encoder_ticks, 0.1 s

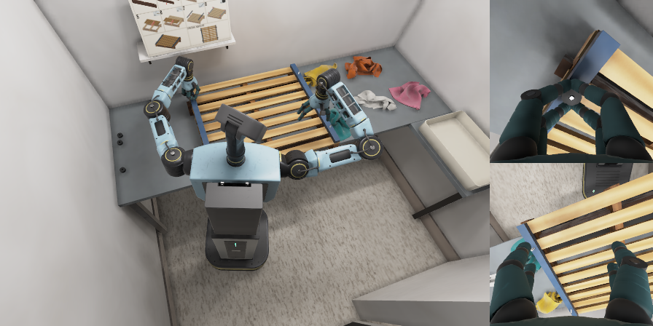R joints 146 80 -117 117 -69 111 128, 363 -350 315, 0 0 -100, 0 100 0, 112, tips 19 -66 131, 19 66 131, -19 66 131, -19 -66 131. L joints 86 32 -80 54 83 -95 163, 611 269 154, 0 0 -100, 78 -62 0, 0, tips 19 5 128, 19 -5 128, -19 -6 129, -19 7 129. Torso joints 679. Base. Camera -395 -27 1245, 47 -1 -88, 2 -100 2
3704,2961,718,3374,1261,3306,3505,112,19,-66,131,19,66,131,-19,66,131,-19,-66,131,3025,2412,1143,2667,2987,971,3907,0,19,5,128,19,-5,128,-19,-6,129,-19,7,129,679,0,0,2048

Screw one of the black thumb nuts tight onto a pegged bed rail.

3704,2961,718,3375,1261,3306,3505,112,19,-66,131,19,66,131,-19,66,131,-19,-66,131,3028,2409,1142,2662,2988,969,3833,0,19,-1,125,19,4,124,-19,5,123,-19,-4,123,679,0,0,2048
